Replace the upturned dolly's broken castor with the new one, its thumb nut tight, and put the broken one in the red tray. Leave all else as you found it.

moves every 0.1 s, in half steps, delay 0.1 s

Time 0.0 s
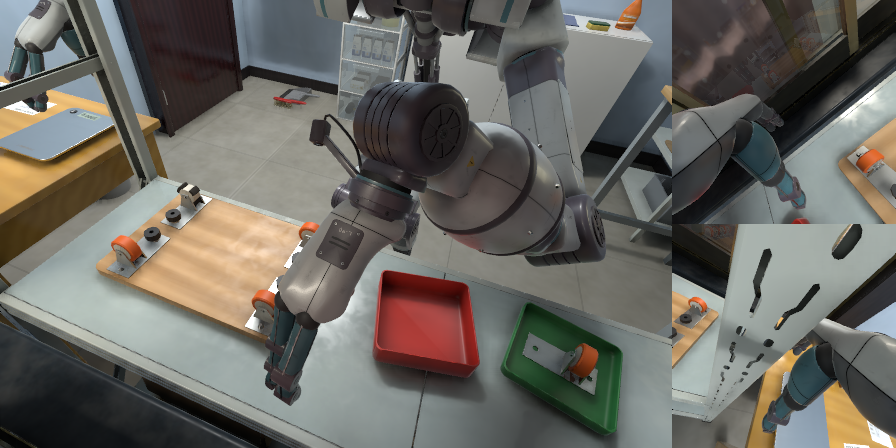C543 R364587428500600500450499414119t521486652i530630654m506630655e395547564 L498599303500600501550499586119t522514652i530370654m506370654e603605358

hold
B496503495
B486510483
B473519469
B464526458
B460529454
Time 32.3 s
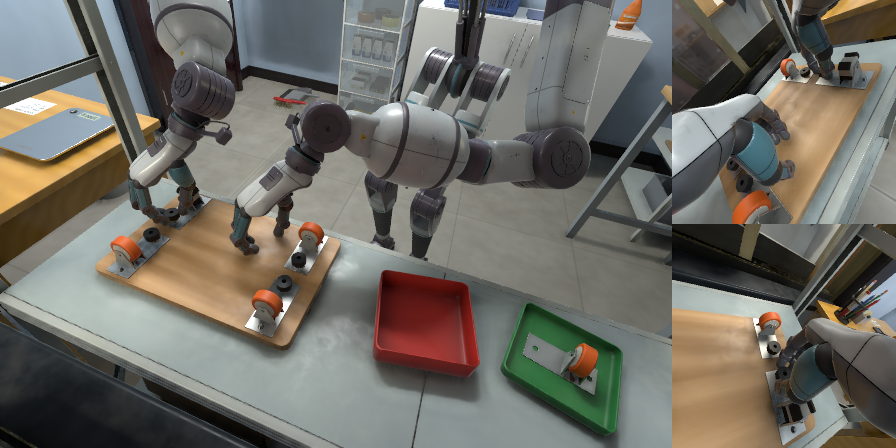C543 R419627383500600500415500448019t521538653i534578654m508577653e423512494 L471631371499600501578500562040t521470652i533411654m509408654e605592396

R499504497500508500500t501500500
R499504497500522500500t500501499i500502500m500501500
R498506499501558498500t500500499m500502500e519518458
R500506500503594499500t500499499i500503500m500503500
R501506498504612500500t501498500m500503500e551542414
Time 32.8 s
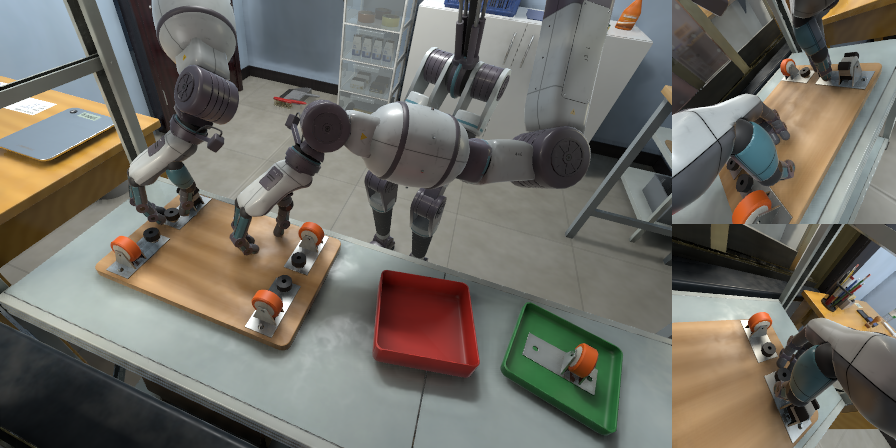C543 R419627383501600499401501483025t521534652i534580654m508580653e427516487 L471631371499600500578500563040t521470652i533411654m509408654e605592396

R501506498504616500500
R500506500504618500500m500501500e563548412
R503510504506612501500t500500501i500501501m501500501
R503506499506578501500t500504501i500498501m501497501
R503506499504540500500i500497501
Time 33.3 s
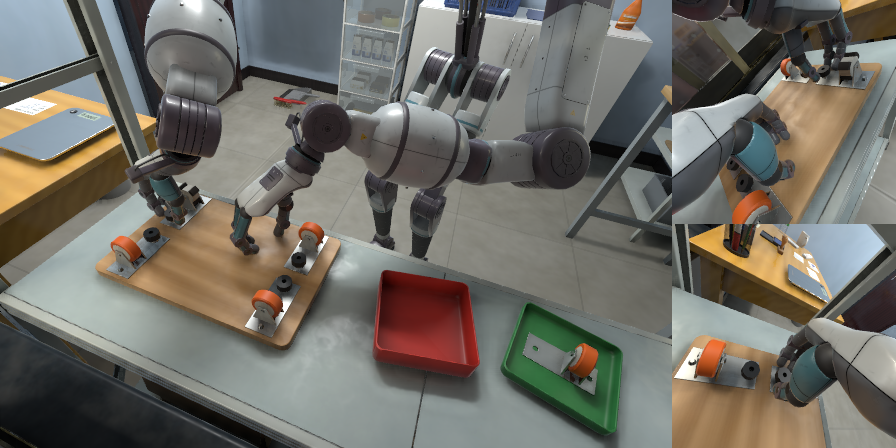C543 R419627383500600499428501570027t522534653i534582655m509581654e440528469 L471631371499600501578500562040t521470652i533411654m509408654e605592396

R500504500502508501500t500506498i500497499m500498499
R499504502502484501500t501514496i499494498m500495498
R497502501502442501500t501515496i499494498m500494498e468470533
R496502500500406500500t501519494i499492498m499492497
R496500500498388499500t502525492i499489497m499490496e438446578
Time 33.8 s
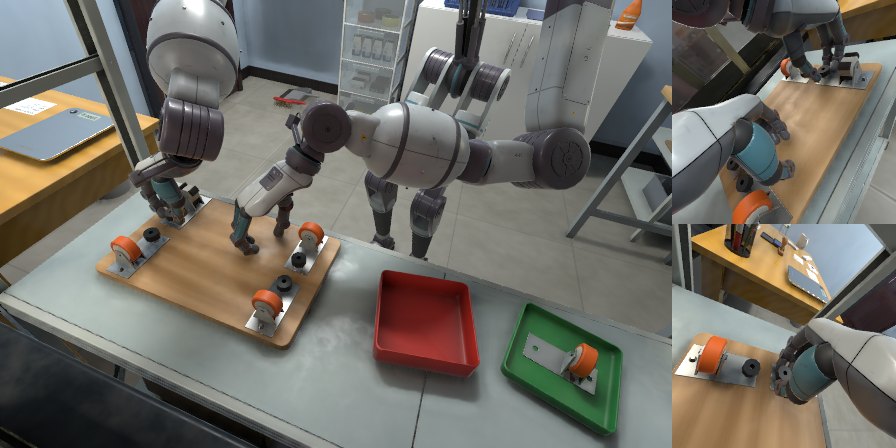C543 R419627383500600500410500544019t522538653i533578654m509578654e436524473 L471631371499600501578500562040t521470652i533411654m509408654e605592396

R497500501498384499500t502523492i499491497m499491496
R497500498498382499500t502522493m500490496e444450588
R497500498497390498500t502521494m500491497
R498498499497422498500t503523492i498491497m500490496e468468562
R498496499497458498500t503523493
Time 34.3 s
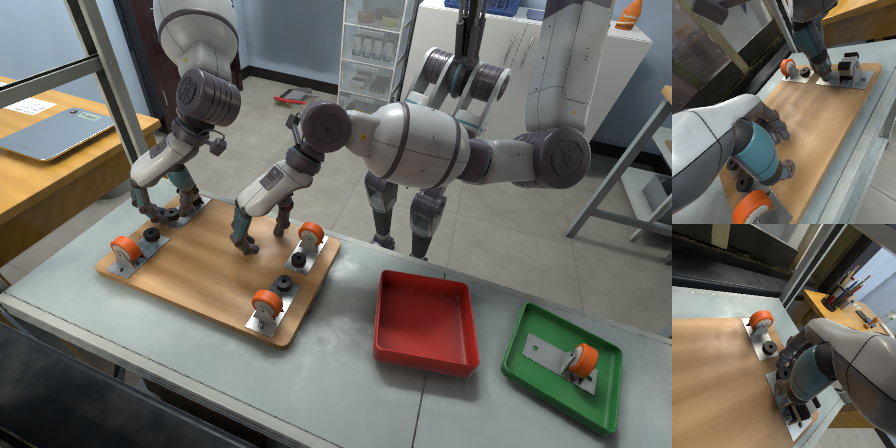C543 R419627383499600501411500454018t521538653i534577654m509577654e424514492 L471631371499600501578500562040t521469652i533411654m509408654e605592396

R497494496498482499500t502521494i498492498m500491497
R497492496t502520494i499492498
R497492496t502519495i499493498m500492497
Rt502516495i499494498m500493497
Rt501512497i499495499m500495498
